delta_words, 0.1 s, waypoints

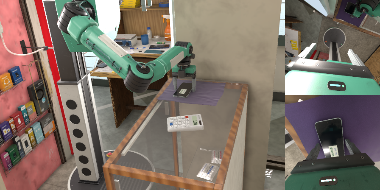R 146 710 1466, 0 100 -1, 91 0 -41, 86. L -8 321 1663, 0 100 0, -25 0 -97, 110. Camera 723, -4 44 89, 100 10 0

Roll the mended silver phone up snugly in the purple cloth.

R left 9 up 26 near 5 tipaway 0 close 10 L right 0 tipaway 0
